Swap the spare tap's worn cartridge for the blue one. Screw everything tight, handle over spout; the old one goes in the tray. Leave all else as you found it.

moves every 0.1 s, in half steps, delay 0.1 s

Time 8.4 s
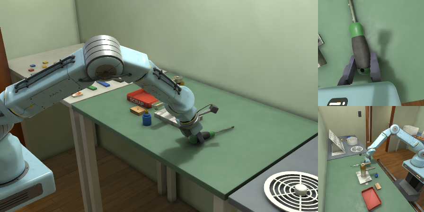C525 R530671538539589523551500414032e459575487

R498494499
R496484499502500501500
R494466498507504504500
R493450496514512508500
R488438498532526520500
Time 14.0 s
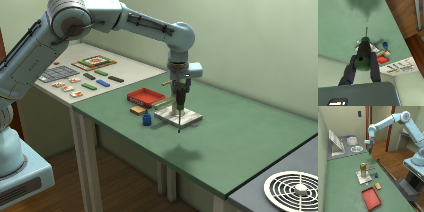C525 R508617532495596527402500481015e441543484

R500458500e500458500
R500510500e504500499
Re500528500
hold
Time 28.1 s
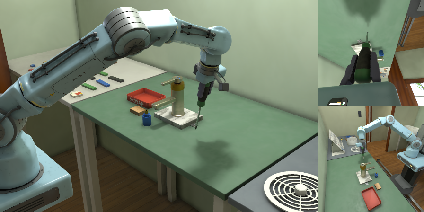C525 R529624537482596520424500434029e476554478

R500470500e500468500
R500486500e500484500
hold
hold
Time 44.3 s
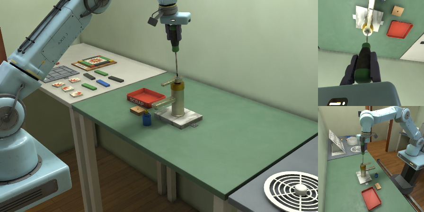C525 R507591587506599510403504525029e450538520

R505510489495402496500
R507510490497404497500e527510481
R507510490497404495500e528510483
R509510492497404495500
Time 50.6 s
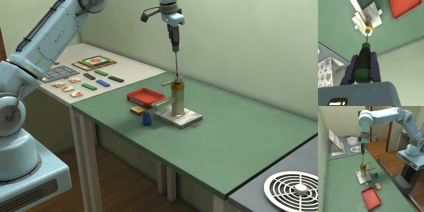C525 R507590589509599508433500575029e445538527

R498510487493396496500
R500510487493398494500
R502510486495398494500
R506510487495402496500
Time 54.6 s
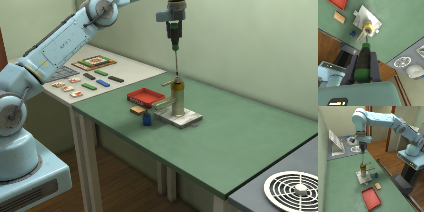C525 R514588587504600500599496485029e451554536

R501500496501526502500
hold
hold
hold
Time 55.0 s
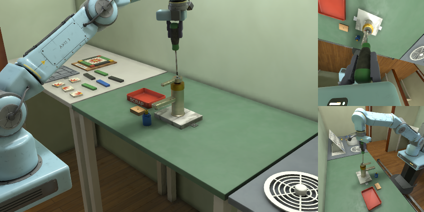C525 R514588586503600500595498469029e451554536

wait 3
R500500500
R500502500
R499508502499500498500
R499512502499498498500
R499512502498484499500
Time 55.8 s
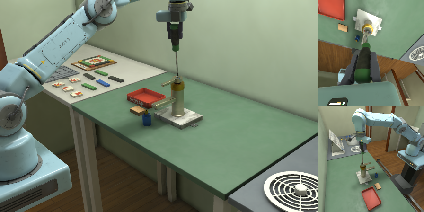C525 R514590587504600500595496470029e450554537

R501510504498462499500
R498510508497434497500
R497510512495408496500
R494510513493392496500
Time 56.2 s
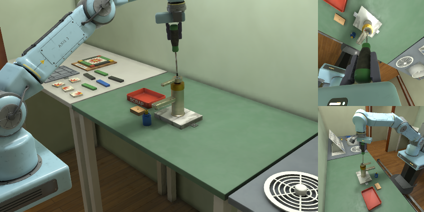C525 R514590588506600500598494517029e449552537

R492510512493386496500
R489512507493386496500
R488512507493388496500
R489512503493388496500
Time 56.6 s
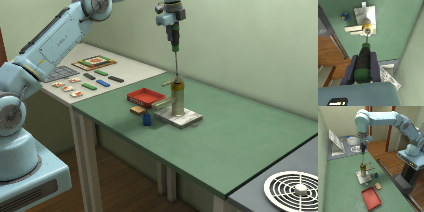C525 R511590590510599503551493586029e446547535

R487512500491388495500
R488512498491386495500
R489512495491388495500
R490512491493388496500
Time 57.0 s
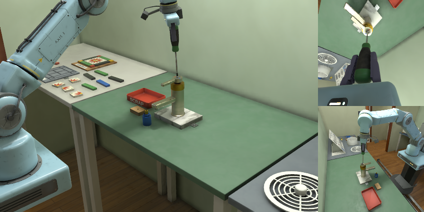C525 R508590590510599506470497595029e445541530

R493512489493388496500
R495512488493392496500
R498510487493396494500
R500510487493398494500
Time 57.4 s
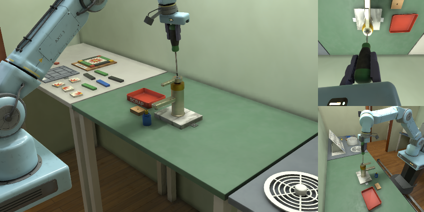C525 R507590587508599509410503543029e447537524

R503510488493402496500
R505510489493402496500
R508510488495402494500
R510510488495400494500
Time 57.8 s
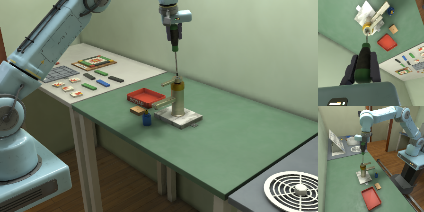C525 R507590585504599509405507470029e450537520

R511510491495402496500
R512510493495404494500
R512508495495406494500
R513508498495404496500e533528493
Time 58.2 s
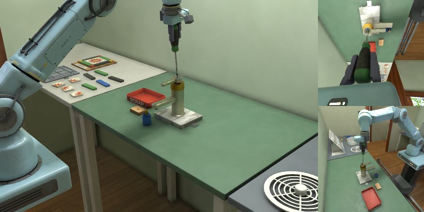C525 R509590583502600507449507414029e454540518

R513506500495422496500e534530491
R509500498498450499500
R504496499500482500500
R500490500500510500500
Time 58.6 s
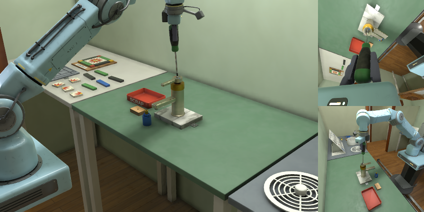C525 R511590583500600505486505401029e459544518

R494488500502542501500e484484504
R489494503503570503500e470474510
R489500503505586504500e469472512
R491498503505592504500e473478507
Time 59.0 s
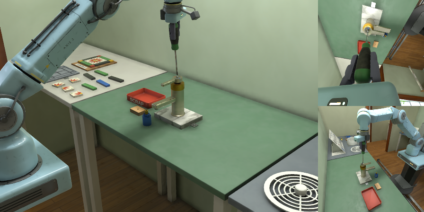C525 R509589584502600507443507418029e454540519

R492498506505594504500
R491500510505596504500
R493500510505594506500
R495500509505596506500
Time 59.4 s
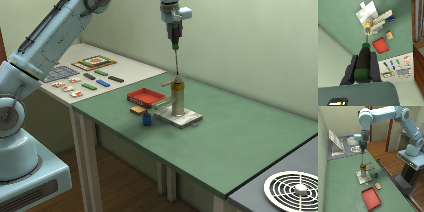C525 R507589585504599509403506477029e449537521

R497500512505598504500
R498500512505600504500
R502498513505598506500
R505500512505600506500
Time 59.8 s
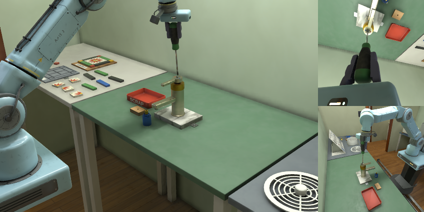C525 R507588588508599509413503550029e446538525

R507500512505606506500
R507498511505608506500
R512500508505610506500
R513500506505610506500
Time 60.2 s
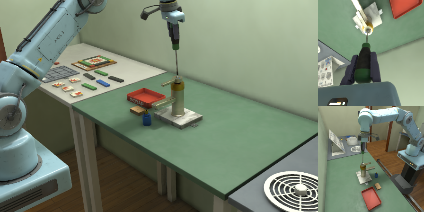C525 R509588590510599505478497597029e445542532

R514500502505612504500
R512500502505612504500
R514500496507610506500
R514500494507614506500
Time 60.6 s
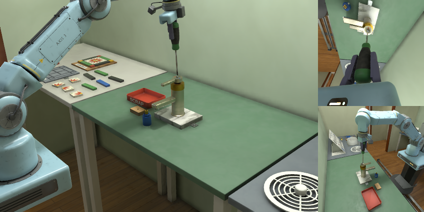C525 R512588590509600501559494580029e447550536

R513500491505612506500
R509500490505612504500
R508500488507606504500
R503500488507596504500
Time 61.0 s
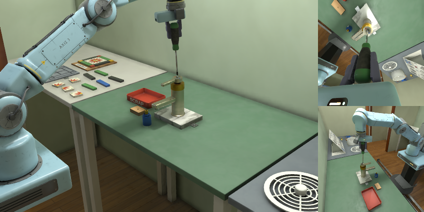C525 R514588588506600500599495509029e450555537

R503500490503574503500
R502500494501548502500
R501500498502522501500
hold
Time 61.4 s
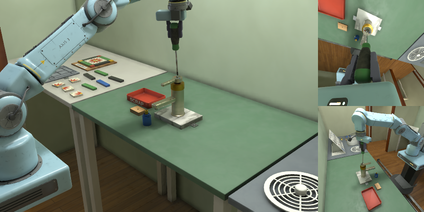C525 R514588587504600500595496469029e450555537

R498498499500500500500
hold
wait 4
R500502500
R501508498
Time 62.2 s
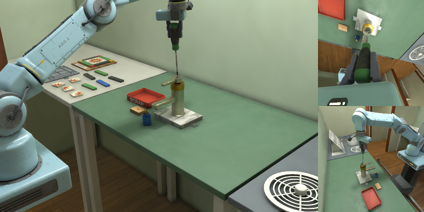C525 R514588586504600500595496470029e450554537

R500512500501498502500
R499510502500484500500
R499510504498462499500
R498510508497432497500
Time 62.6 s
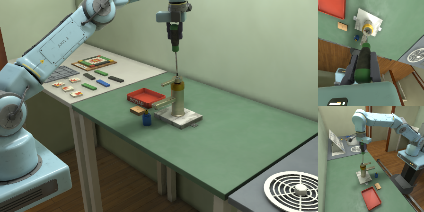C525 R514590587504600501598496483029e449553537

R497510512495406496500
R494510513493394496500
R492510512493388496500
R489510507493388496500
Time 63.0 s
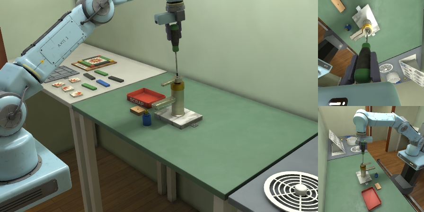C525 R513590589508600501583493555029e448551537

R488510507493384496500
R487512502493386496500
R487512500493388496500
R487512496493386496500
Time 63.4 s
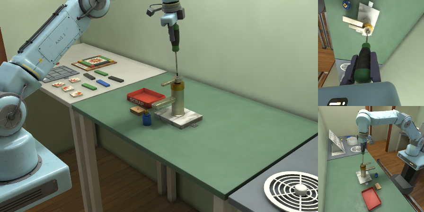C525 R510590590510599505512494599029e445544533

R487512494493384496500
R490512491493388496500
R493512489493390496500
R495510488493392496500
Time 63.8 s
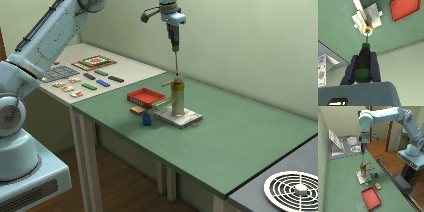C525 R507590589508599509433499574029e445539527

R496510486493396496500
R500510487493398494500
R502510486493400494500
R504510487495400496500
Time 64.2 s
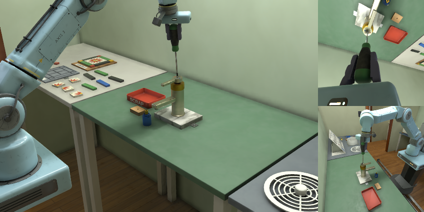C525 R507590586505599510400505506029e448537522

R508510488495402496500
R509510490495404496500
R511510493495402494500
R511510493495406494500
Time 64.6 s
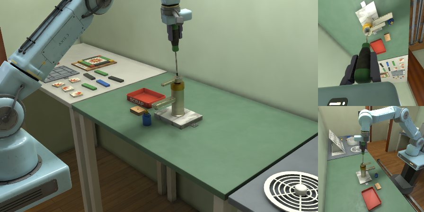C525 R508590584502600509422507438029e452539519

R512508495495404496500
R513508498495406496500
R511506497497422497500e525520495
R509502498498448499500e519518491
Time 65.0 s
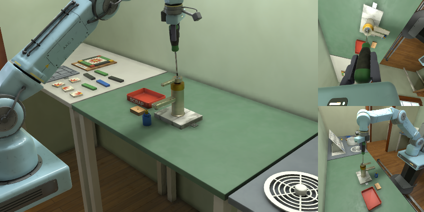C525 R510590583501600506478506403029e456542519

R504496499499480502500e511510497
R498490499500512500500
R494488500502544501500e485486502
R491494502503570503500e480482503
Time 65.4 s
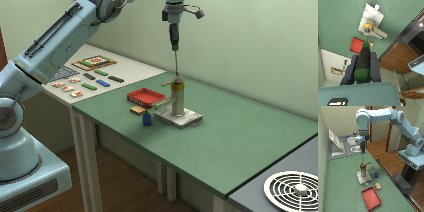C525 R510589583500600506472506404029e456542519

R491500503505586506500e479480500
R491498503505592506500
R490498505503592505500
R489500509503594503500
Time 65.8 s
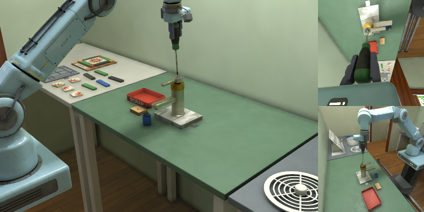C525 R508588584502600509418506443029e452539520

R491500510505598504500
R495498511505596506500
R498500512505598506500
R500500513503598505500
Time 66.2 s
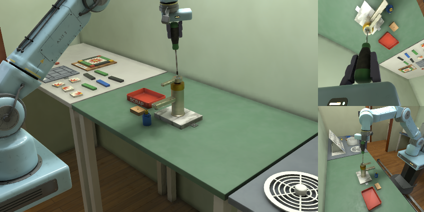C525 R507589586505599510401504515029e448537522

R501498511503598505500
R503500511505602506500
R507500512505604506500
R509500511505606506500
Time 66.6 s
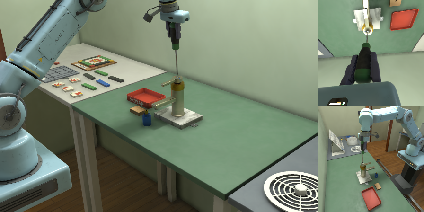C525 R508588589508599508439499580029e445539528

R512500510505610506500
R513498504505612506500
R514500502505612506500
R515500500505612506500
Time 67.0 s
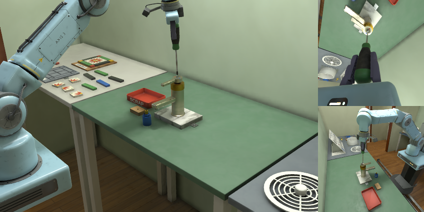C525 R511588590509600504520494598029e446546534

R513500498505612506500
R512500493505610506500
R511500491505610506500
R510500488505612506500
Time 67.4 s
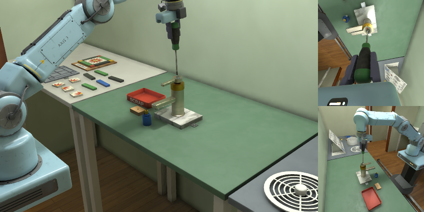C525 R513588589507600500587494549029e449553537

R508502488505608506500
R505500489505598506500
R503500490503572503500
R502500494504546501500
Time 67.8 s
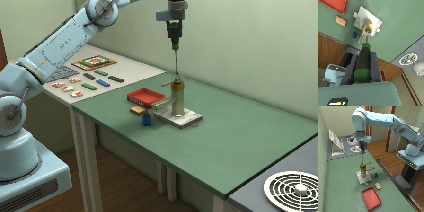C525 R514588587503600500598497479029e451555537

R499498498502522501500
hold
R500500500500500500500
hold
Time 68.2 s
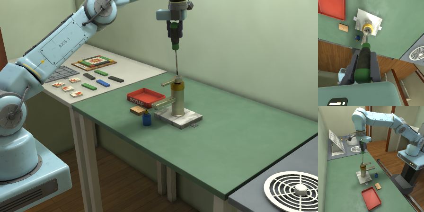C525 R514588586503600500595497469029e450554537

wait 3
R500502500
R500504500
R500508500
R498510499500498500500
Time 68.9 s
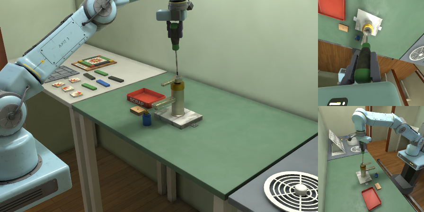C525 R514589586503600500595497470029e450554537

R499510502498484499500
R498510506496462499500
R498510508497434497500
R497510512495408496500
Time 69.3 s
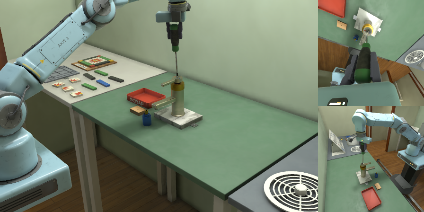C525 R514589587504600500599496490029e449552537

R494510513493394496500
R492512512493390496500
R489512507493384496500
R488512507493384496500
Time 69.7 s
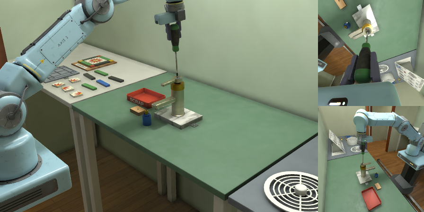C525 R513589589509600502576492564029e447549536

R487512502493388496500
R485512500493388496500
R488512498491386495500
R489512495491388495500
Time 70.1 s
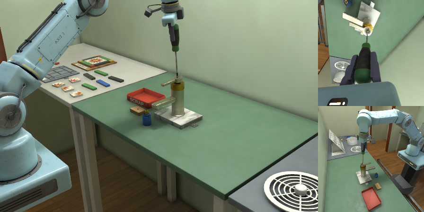C525 R510590590510599506500494600029e445542532

R490512491493388496500
R491512489493390496500
R495512488493394496500
R498512487493396496500
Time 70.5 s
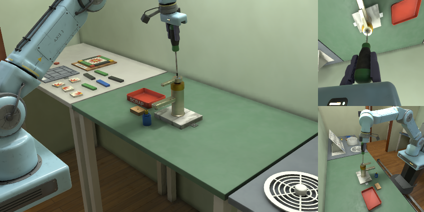C525 R507590588508599509420501559029e446538526

R500510487493400496500
R502510488493402496500
R504510487495400496500
R506510487495400496500
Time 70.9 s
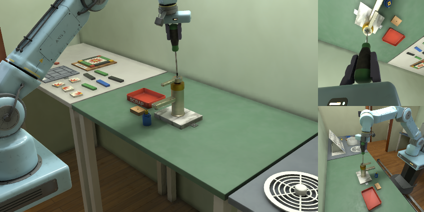C525 R507590585505599510401506488029e449537521

R507510490495400496500
R511510493495404496500
R511510493495404496500
R512510495495406496500
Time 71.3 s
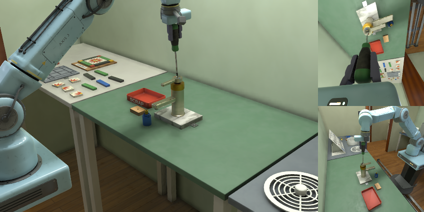C525 R508590584502600508429507430029e453539519

R512510495495406496500e529526494
R511506497497420497500e531524495
R509502498498450499500
R504496499499482502500
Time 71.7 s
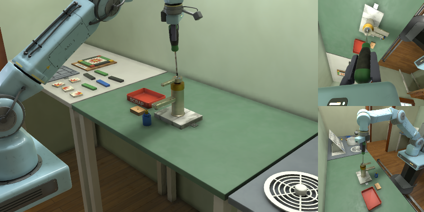C525 R510590583501600506482506402029e458543518

R500490500499512502500
R494490500501542502500
R491494502503570503500e479478500
R489498501503588503500
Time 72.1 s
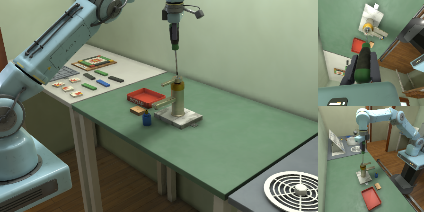C525 R510589583500600506465506406029e456542519

R488498505505592504500
R490500505505592504500
R491500508505592506500
R493500510503594505500
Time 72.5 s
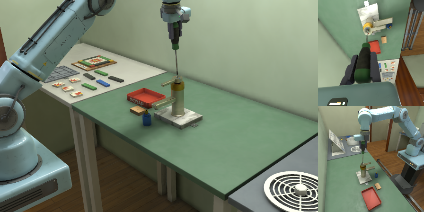C525 R508588584503600509413507451029e451537519

R497500512503596505500
R497498512505596504500
R498498512505600504500
R500498513503600505500
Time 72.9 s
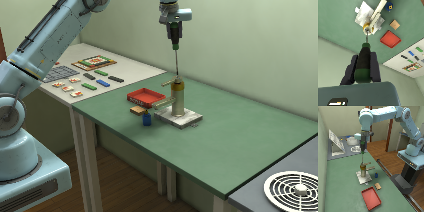C525 R507588586506599510403504523029e447537523

R504500514505600506500
R505500512505604506500
R508498509505606506500
R512500508505608506500
